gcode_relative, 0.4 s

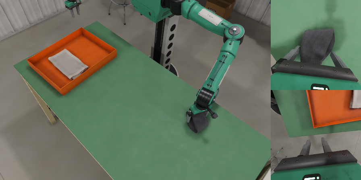R 477 -381 175, 1 0 -100, 99 13 1, 40. L 400 763 29, 0 1 -100, 94 -35 -1, 110. Base. Camera 1101 1018 1145, -40 -46 -79, -75 66 0

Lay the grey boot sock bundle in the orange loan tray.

T2 G91 G1 X0.3 Y0.0 Z-10.0
